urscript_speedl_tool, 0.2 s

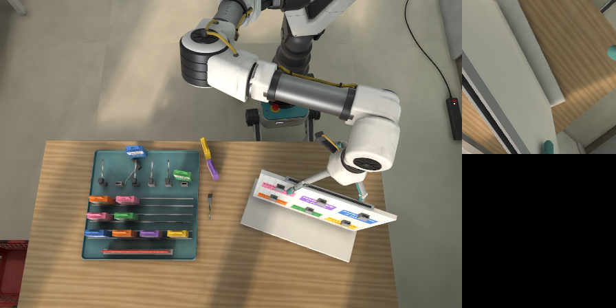R 249 860 194, 1 100 0, 97 -1 25, 175, tips 0 -103 197, 83 48 200, -68 55 203. Base. Camera 1139, 0 95 30, 100 0 0

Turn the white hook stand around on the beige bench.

speedl(in_tool([-0.009, 0.019, -0.005, 0.00, -0.01, 0.42]), a=5)
rq_move(0)
set_thumb([0.000, 0.013, 0.007])
set_index([0.000, 0.000, 0.000])
set_middle([-0.033, -0.023, -0.004])
set_base([0.000, 0.000, 0.00])
